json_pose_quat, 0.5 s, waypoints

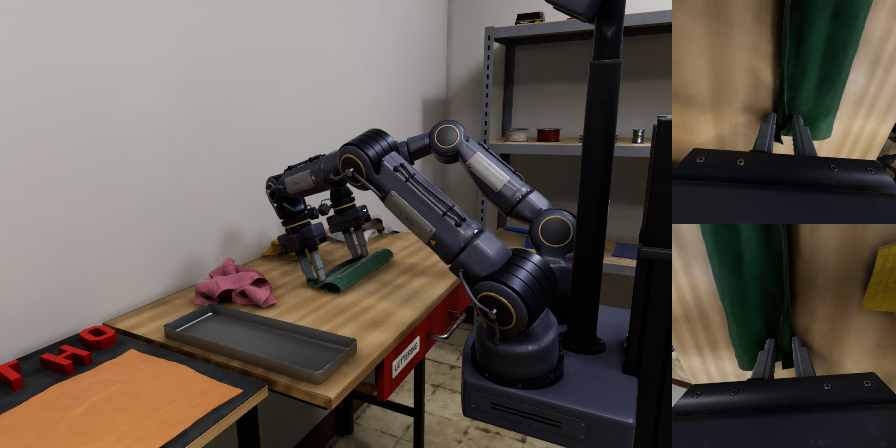R 535 -119 821, -35 0 -94, 94 1 -35, 20. L 534 96 820, -34 -1 -94, -94 -2 34, 20. Base. Camera -106 1013 1219, 52 -82 -24, -85 -53 -3
{"right": {"position": [0.535, -0.119, 0.821], "rotation": [0.125, -0.691, -0.701, 0.124], "gripper": 0.020}, "left": {"position": [0.534, 0.096, 0.820], "rotation": [0.125, 0.704, -0.689, -0.122], "gripper": 0.020}, "base": [0.000, 0.000, 0.000]}

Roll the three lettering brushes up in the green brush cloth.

{"right": {"position": [0.542, -0.119, 0.849], "rotation": [0.112, -0.695, -0.701, 0.113], "gripper": 0.024}, "left": {"position": [0.541, 0.094, 0.849], "rotation": [0.112, 0.706, -0.690, -0.111], "gripper": 0.024}}
